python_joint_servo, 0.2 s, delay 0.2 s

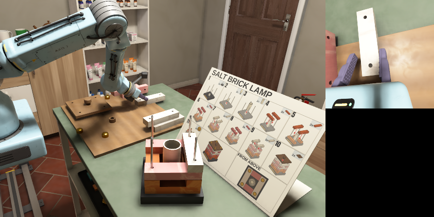R joints 19 64 38 115 44 -64 154, 651 73 50, 79 -3 -62, -3 -100 1, 49. Torso joints 574. Base. Camera 119 -842 544, 51 73 -46, 83 -56 2
arm.servo_j([0.324, 1.125, 0.663, 2.007, 0.771, -1.115, 2.682])
arm.gripper.move(0.049)
torso.move(0.574)
base.move(0.000, 0.000, 0.000)

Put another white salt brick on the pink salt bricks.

arm.servo_j([0.318, 1.174, 0.653, 1.984, 0.746, -1.137, 2.696])
